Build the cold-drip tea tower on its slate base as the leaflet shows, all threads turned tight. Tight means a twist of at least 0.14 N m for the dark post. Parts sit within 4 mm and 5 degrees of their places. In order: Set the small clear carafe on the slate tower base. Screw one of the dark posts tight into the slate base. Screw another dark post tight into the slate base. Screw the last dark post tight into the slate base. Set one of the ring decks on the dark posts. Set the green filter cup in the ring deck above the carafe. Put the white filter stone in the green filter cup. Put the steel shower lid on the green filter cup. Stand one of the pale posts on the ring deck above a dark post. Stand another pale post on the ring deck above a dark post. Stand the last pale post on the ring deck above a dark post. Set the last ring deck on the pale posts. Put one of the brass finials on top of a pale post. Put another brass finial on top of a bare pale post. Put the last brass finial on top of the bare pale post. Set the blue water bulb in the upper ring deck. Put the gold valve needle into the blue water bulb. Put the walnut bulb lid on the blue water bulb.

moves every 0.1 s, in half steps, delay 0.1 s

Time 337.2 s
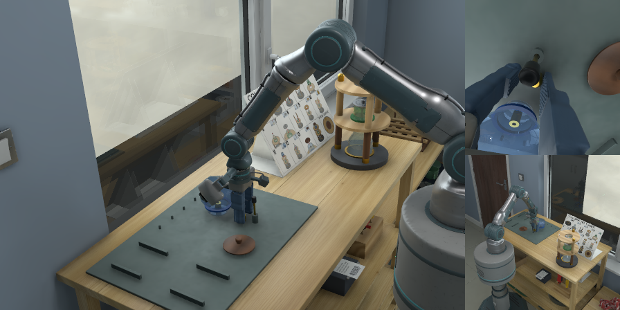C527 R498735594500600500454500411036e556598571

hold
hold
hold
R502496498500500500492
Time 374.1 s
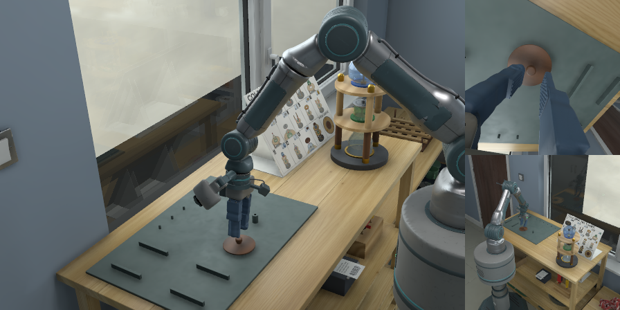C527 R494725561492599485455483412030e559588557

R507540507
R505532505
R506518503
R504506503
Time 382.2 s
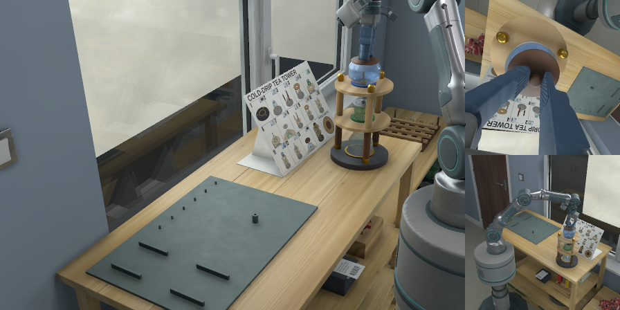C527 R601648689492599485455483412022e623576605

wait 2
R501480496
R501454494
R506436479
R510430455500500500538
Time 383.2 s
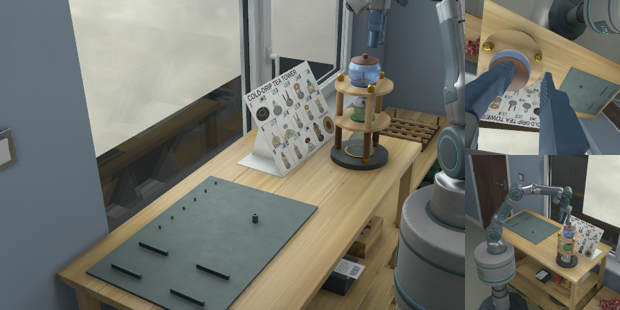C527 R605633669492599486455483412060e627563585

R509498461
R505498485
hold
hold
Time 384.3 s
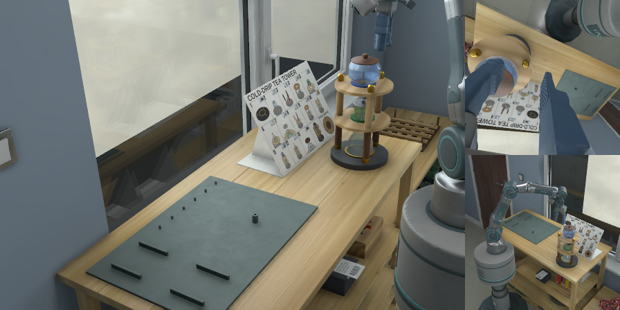C527 R606633664492598485455483412060e628561580

done
